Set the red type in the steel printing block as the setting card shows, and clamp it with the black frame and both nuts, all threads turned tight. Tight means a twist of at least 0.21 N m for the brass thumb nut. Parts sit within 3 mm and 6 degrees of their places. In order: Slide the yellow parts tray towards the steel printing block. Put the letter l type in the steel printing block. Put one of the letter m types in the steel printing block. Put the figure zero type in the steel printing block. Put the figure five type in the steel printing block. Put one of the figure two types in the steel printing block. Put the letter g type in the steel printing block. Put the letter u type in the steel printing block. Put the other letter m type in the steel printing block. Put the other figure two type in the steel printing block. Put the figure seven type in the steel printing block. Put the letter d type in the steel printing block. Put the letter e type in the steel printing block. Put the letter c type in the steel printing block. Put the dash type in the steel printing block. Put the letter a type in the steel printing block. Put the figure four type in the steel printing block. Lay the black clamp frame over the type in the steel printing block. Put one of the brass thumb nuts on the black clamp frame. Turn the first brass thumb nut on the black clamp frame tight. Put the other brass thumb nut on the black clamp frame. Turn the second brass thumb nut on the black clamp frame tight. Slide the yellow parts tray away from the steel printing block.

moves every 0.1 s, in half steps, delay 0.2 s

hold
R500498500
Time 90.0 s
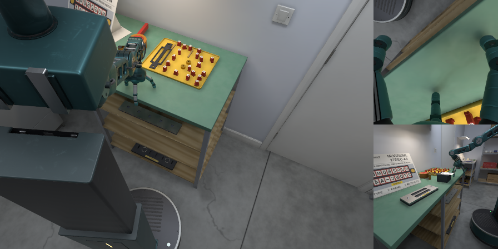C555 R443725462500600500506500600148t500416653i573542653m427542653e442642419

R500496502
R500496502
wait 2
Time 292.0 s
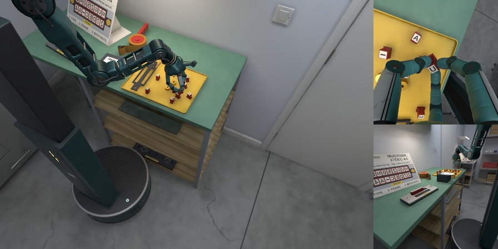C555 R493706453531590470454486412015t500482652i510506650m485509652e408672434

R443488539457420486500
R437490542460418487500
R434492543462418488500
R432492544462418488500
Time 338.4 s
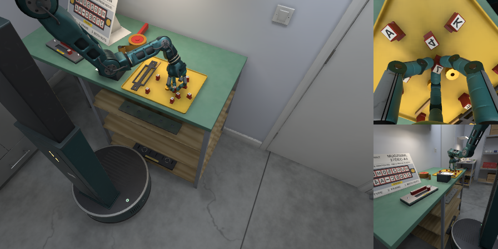C555 R490720467496599487404500529016t500487651i515508652m484509653e419667446

R485446515523536492500
R468460531538558488500
R450472552548570486500
R437478570554574490500
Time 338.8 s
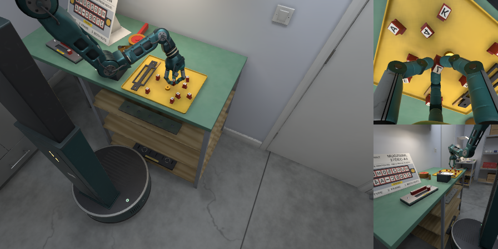C555 R487710471502600505415499553016t500487651i515508652m484509653e416668444

R424484582554570494500
R413488587552562500500
R409490587547552504500
R405490584545546509500
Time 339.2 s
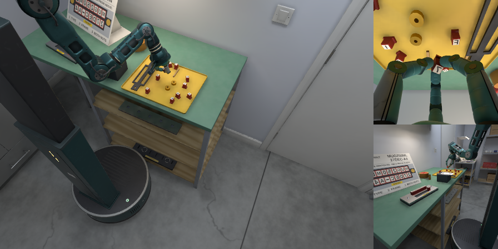C555 R468705491521588542456470585016t500487651i515508652m484509653e404672441

R400490582542542512500
R398492578539538514500
R395492575536534517500
R391492570535532520500
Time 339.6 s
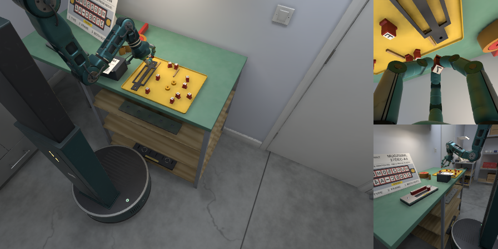C555 R450703507530576557483445582016t500487651i515508652m484509653e395673437

R387494566531530522500
R384494560528530525500
R382494555523530529500
R378496550520530533500
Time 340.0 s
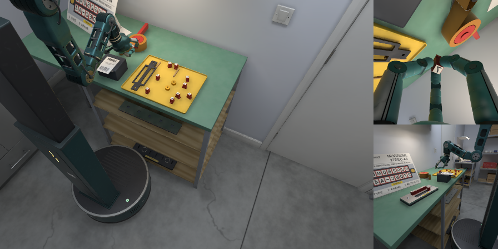C555 R422700523536566566516426566016t500487651i515508652m484509653e391674436

R375498544519532533500
R375498538515534535500
R373500532511536537500
R371500529508538540500
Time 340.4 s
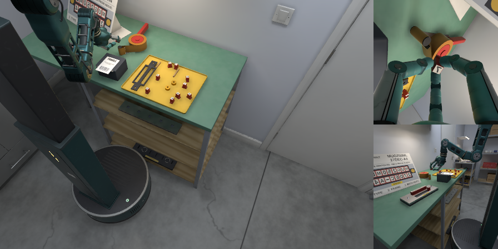C555 R395700531537567564549427548016t500487651i515508652m484509653e388673441

R370500522505542543500
R371502518502546545500
R369502514498550546500
R370504512493556551500
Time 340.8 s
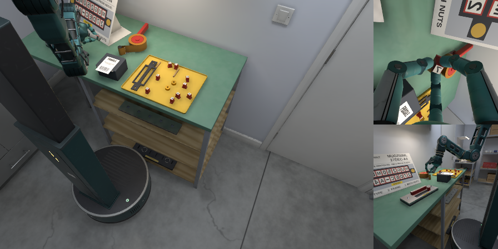C555 R367700535535577553582447523016t500487651i515508652m484509653e382671449

R375508508488562553500
R380510505482568555500
R397514503479572552500
R418520502475574550500
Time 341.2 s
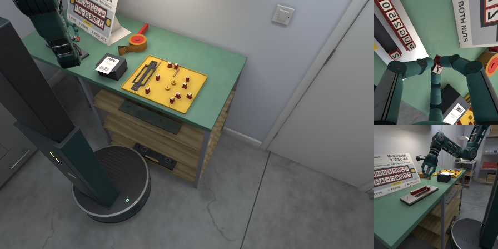C555 R341703535523593528596482480016t500487651i515508652m484509653e374667458

R442528503478564540500
R468534503485542526500
R486528502493522514500
hold
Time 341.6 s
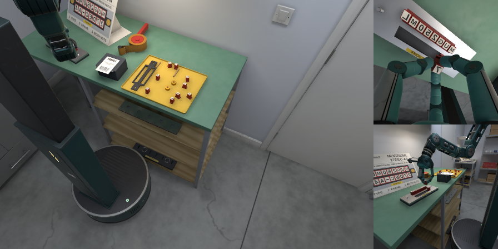C555 R330708535508599509584498446016t500487651i515508652m484509653e370664463

R500502500
R500500500501500502500
hold
hold
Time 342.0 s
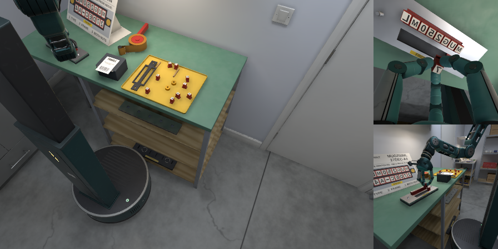C555 R329710535505600507582500443016t500487651i515508652m484509653e370665463

hold
hold
R514508496496504502500
R525518492494510502500
R519526494
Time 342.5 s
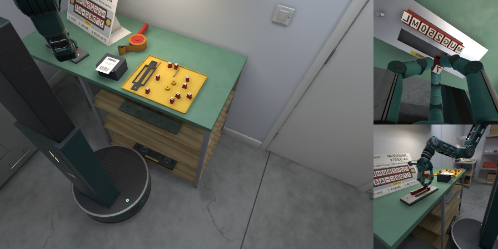C555 R330711534504600506581500442016t500487651i515508652m484509653e371665462

R506528499
R500528500
R499526498
R499522498
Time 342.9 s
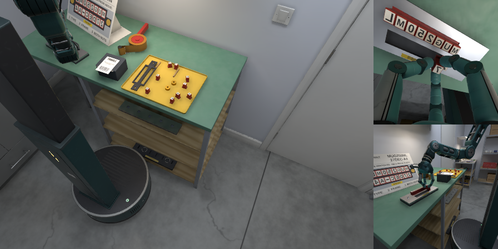C555 R333717534504600505579500439016t500487651i515508652m484509653e373666461

R502516499
R504508498
R504504498
hold
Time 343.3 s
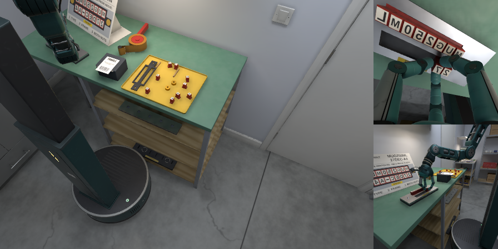C555 R333720533504600505579500439016t500487651i514508652m484509653e373666460

hold
hold
hold
R502500499
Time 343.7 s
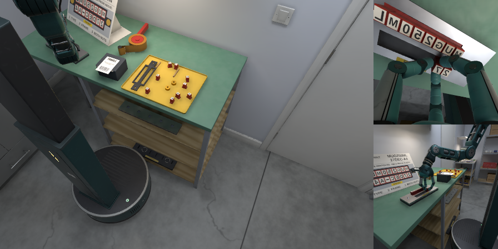C555 R333720533504600505579500439016t500487651i514508652m484509653e373666460

R501500497t500499500i496498498m505497497
Rt500496501i499500499m502499498
Rt500493501i503502500m499501499
Rt500494501i503502500m498501500
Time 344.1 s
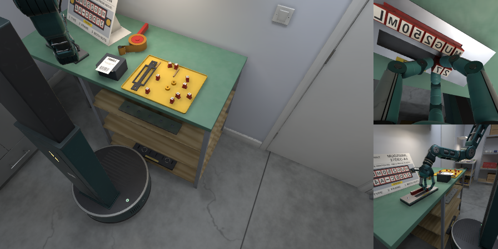C555 R333720533504600505579500439017t500485651i515509652m484509653e373666460

hold
Ri503502501
hold
hold
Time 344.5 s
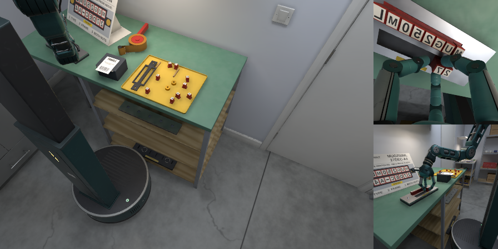C555 R333720533504600505579500439024t500479652i517510652m482510652e373666460

R500486500t500498500i504502501m498501500
R503468501498502501500t500497500i506503501m497502500
R516444502498506505500i503502500
R539430501495510509500i501500500
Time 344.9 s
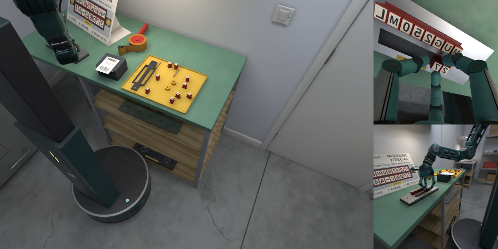C555 R334715533503600504579500438030t500477652i521512653m480511652e373666460

R577440498491516508500
R610456497487524505500
R624472495488528503500
R628482495491528499500
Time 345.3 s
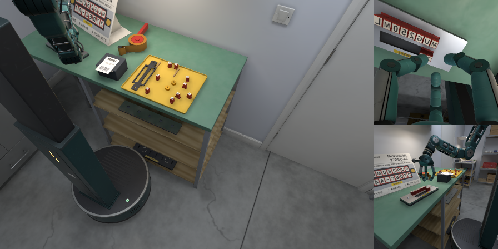C555 R349704532498600499571500430032t500476652i521512653m479512653e379667460

R629486493493528499500
R629490491492528497500
R630492488494530496500
R630494488496530495500
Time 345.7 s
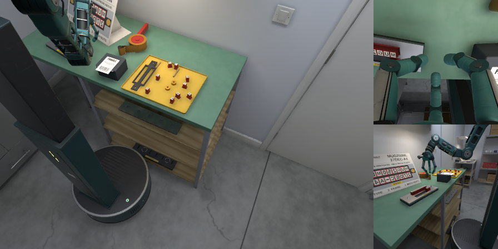C555 R377701531497600493554496416032t500476652i521512653m479512653e388668459

R629496486496530495500
R629496486498530494500
R628496485499532494500
R627498483499532494500
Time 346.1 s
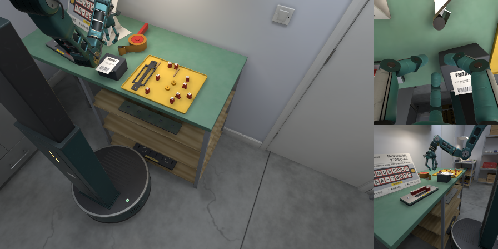C555 R409699527498600492530493405032t500476652i521512653m479512653e397668458

R628500480500530496500
R628502478502530495500
R628502478503530492500
R624504475503530492500
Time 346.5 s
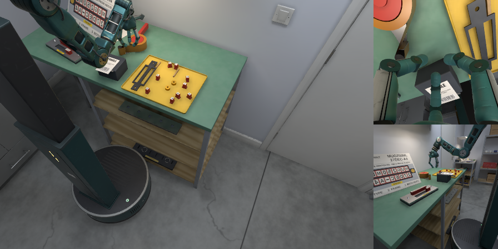C555 R434699524498600493510493401032t500476652i521512653m479512653e406667458

R624508474504530494500
R623512474507530495500
R622520474507530495500
R613532474506528498500
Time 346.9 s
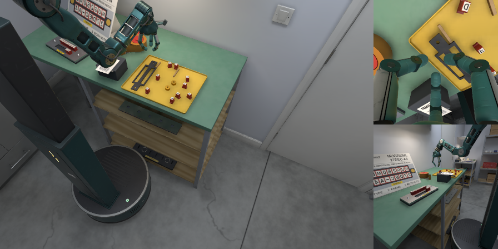C555 R465702517501600497483497401032t500476652i521512653m479512653e416664457

R579544482504520500500
R542546491504512500500
R514530496
R502510499502502499500
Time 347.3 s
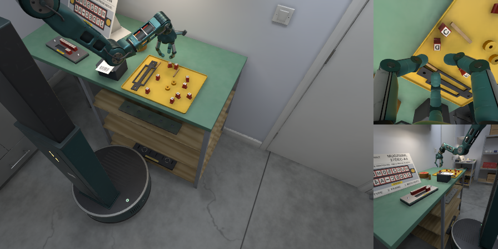C555 R480710514500600500471500404032t500476652i521512653m479512653e423661456

hold
hold
R498520501
R497540499
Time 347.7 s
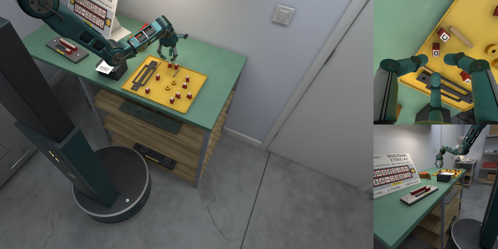C555 R480711514500600501470501405032t500476652i521512653m479512653e423661456

R497542499
R497534499499502498500
R498526501
R500522500500500500500
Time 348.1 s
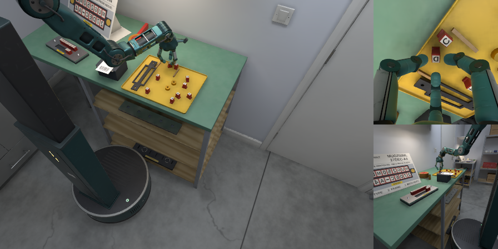C555 R479719514500600500469500405032t500476652i521512653m479512653e423662455

R500512500
hold
hold
Rt500502500i497498500m503499500
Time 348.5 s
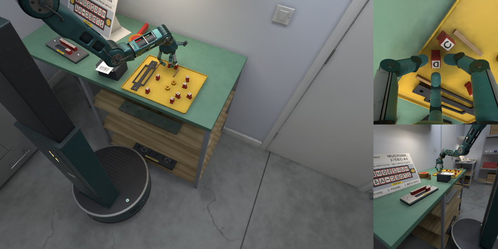C555 R479722514500600500469500405032t500476652i521512653m479512653e423662455

Rt500508500i492495500m507496500
Rt500505500i496498499m503498499
Rt500504499i494497498m506497498
Rt500503499i494497498m506497498
Ri495497498
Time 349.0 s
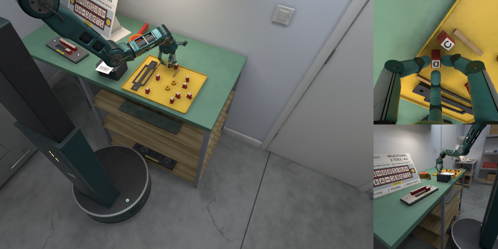C555 R479722514500600500469500405020t500482652i516509652m484509652e422662455

R500498500t500503499
R500484500t500504498
R498466501
R490442502499498498500
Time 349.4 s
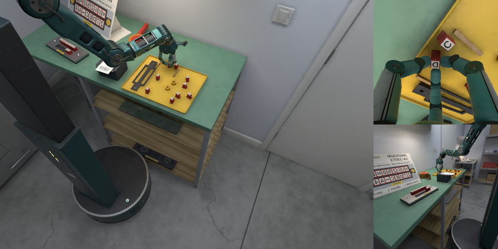C555 R479722514500600500469500405015t500483652i514508652m489506650e422662455

R476424506499492498500
R440430517499484498500
R401446529497478499500
R381466531496474502500
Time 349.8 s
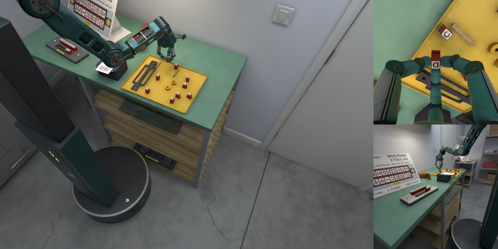C555 R476708515502600500473501404014t500483652i514508652m489506650e419663455

R374478532495474504500
R374488532498474505500
R374492530498472505500
R373496528499472507500
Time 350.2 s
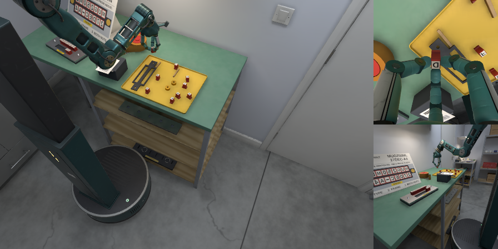C555 R450701521501600498492498400014t500483652i514508652m489506650e409667456

R375500527501472506500
R374504525502472506500
R373508524502472506500
R374512521502472504500
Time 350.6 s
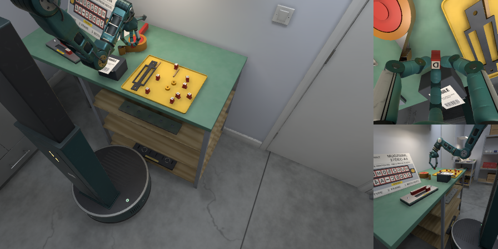C555 R418700528498600498516498401014t500483652i514508652m489506650e400669455

R376518520502472504500
R379528517503474501500
R389538515504476498500
R421546510503482497500
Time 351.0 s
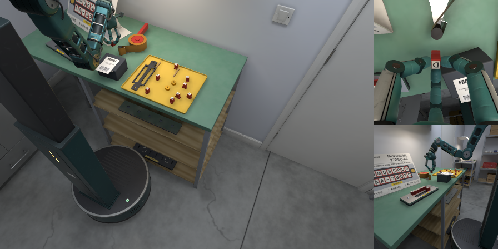C555 R391705532498600499536500407014t500483652i514508652m489506650e392670455

R456548504501490497500
R483532501502496499500
Rt500502500i495497498
hold
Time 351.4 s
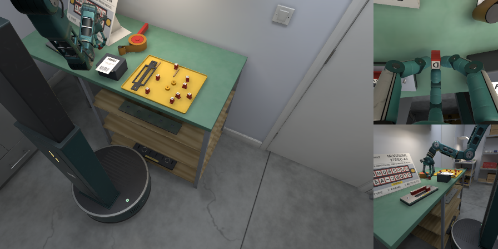C555 R379713534500600499545499411014t500483652i514508652m489506650e388670453

hold
hold
R498500501t500504498i497497498
R500510500502496504500
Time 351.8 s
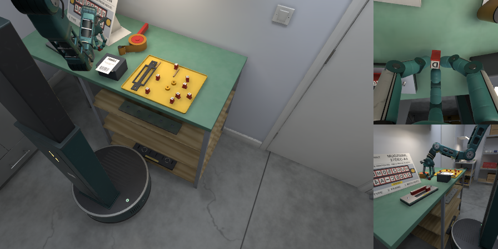C555 R379714534500600500545500411014t500482653i514508652m489506650e388670453

R504528500503490512500
R504538500502490514500
R504534498
R502526499
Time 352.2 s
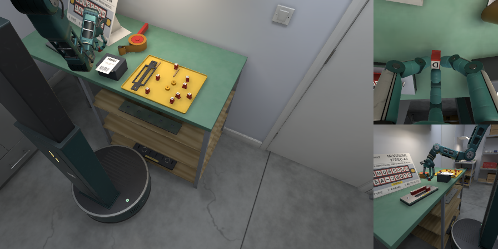C555 R379718534494600501549504413014t500483652i514508652m489506650e389670452

R500518500
R498510501
R500506500i496496498
Ri496496498
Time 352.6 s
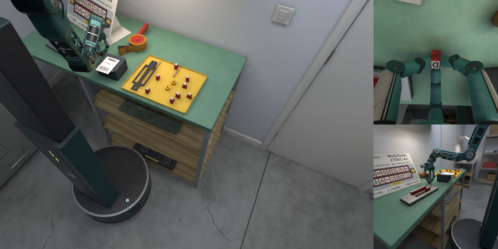C555 R379723534492600501550505413014t500483652i514508652m489506650e389671452

Rt500503499i497496498
Ri497497499
Rt500502499i498498499
Rt500501500i499500500
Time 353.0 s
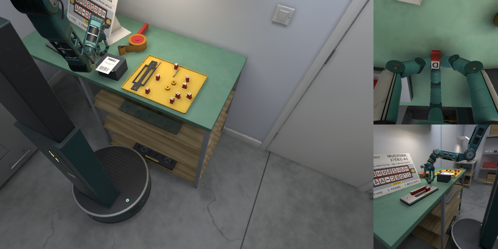C555 R379723534493600501550505413014t500483652i514508652m489506650e390671452

Rt500499500i501500500m499501500
R500500500t500498500i502501500m498501500
Rt500498500i502501500m497502500
Rt500497500i503502500m497502500
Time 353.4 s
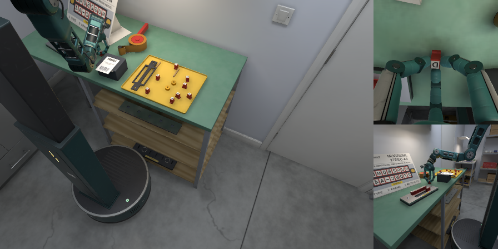C555 R379723534493600501550505413016t500482653i515509652m489506650e389671452

Rt500495500i505503500m493504501
Rm493504502
hold
Ri502501500m497502501
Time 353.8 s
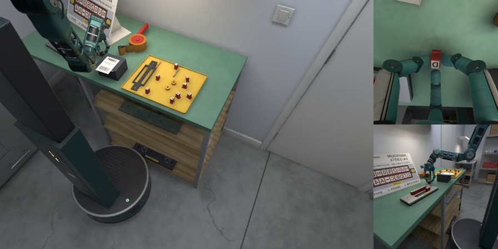C555 R379723534493600501550505413026t500477652i519511652m483510651e389671452

hold
hold
R502484499t500502500i498499500m502499500
R502466499t500504498i495497498m505497498
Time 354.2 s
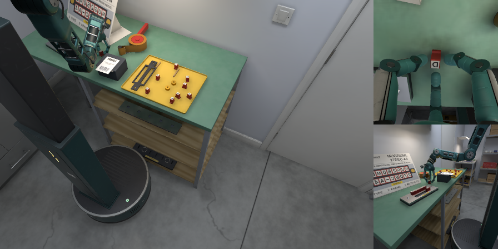C555 R379723534493600501550505413032t500476652i521512652m479512652e389671452

R502448499502494495500t500501500i499500500m501500500
R500440500503482488500i500500501
R497456499504456474500
R497482499508432462500
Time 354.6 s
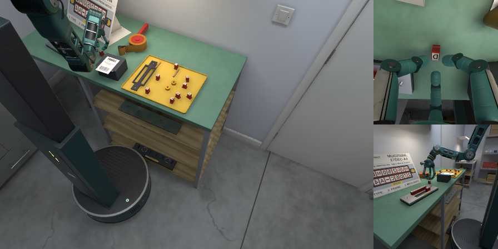C555 R380713534497600503555504417028t500477652i519511652m481511652e389670453

R496494502510420457500
R496496502510418457500
R498496501508416457500
R498500501506416458500
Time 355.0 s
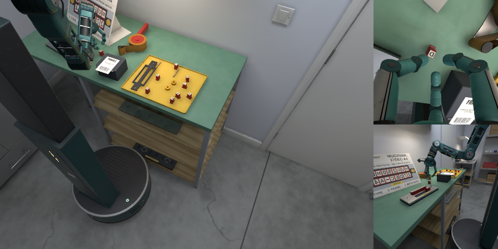C555 R380710534526595519592482466029t500477652i520511653m481511652e387670454

R499500503504416459500
R500500504503416462500
R500500504503416462500
R499502503501414462500
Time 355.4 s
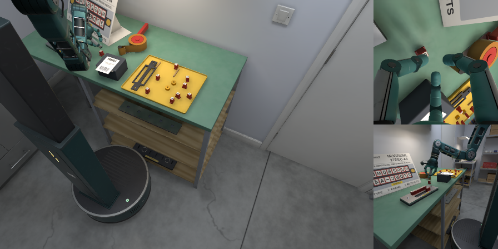C555 R380710535534585540588457518029t500477652i520511653m481511652e385670453

R499502503500414463500
R500500504500414463500
R500500504497414462500
R500500504495414463500
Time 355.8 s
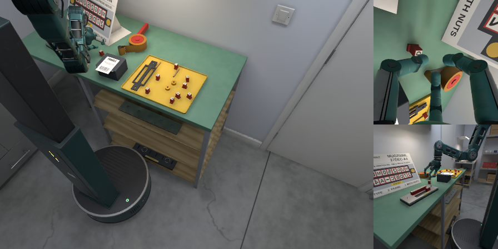C555 R380710536524576560545436563029t500477652i520511653m481511652e385671450

R500498504493414464500
R500496504491414463500
R499496503488416462500
R496496502486416462500
